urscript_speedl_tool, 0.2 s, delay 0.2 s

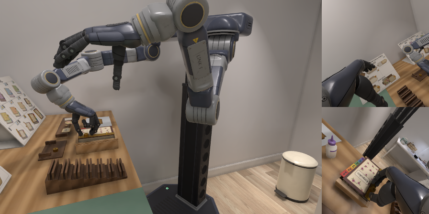R -295 288 679, 0 100 -1, 88 1 47, 24, tips 15 27 124, 24 66 126, 6 66 125, -10 40 66, -21 39 59. L -151 33 404, -47 87 17, 88 44 16, 96, tips 15 12 123, 21 -106 124, 4 -106 125, -13 -107 122, -28 -104 102. Base. Camera 371, 0 25 97, 100 -2 0

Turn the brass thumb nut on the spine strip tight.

speedl(in_tool([0.000, 0.000, 0.000, 0.00, 0.00, 0.00]), a=5) # right
rq_move(219) # right
set_thumb([0.000, 0.012, 0.000]) # right
set_index([0.000, -0.020, 0.000]) # right
set_middle([0.000, -0.013, 0.000]) # right
set_ring([0.000, 0.000, 0.000]) # right
set_little([0.000, 0.000, 0.000]) # right
speedl(in_tool([0.000, 0.000, 0.000, 0.00, 0.00, 0.00]), a=5) # left
rq_move(0) # left
set_thumb([0.000, 0.000, 0.000]) # left
set_index([0.000, 0.000, 0.000]) # left
set_middle([0.000, 0.000, 0.000]) # left
set_ring([0.000, 0.000, 0.000]) # left
set_little([0.000, 0.000, 0.000]) # left
set_base([0.000, 0.000, 0.00])
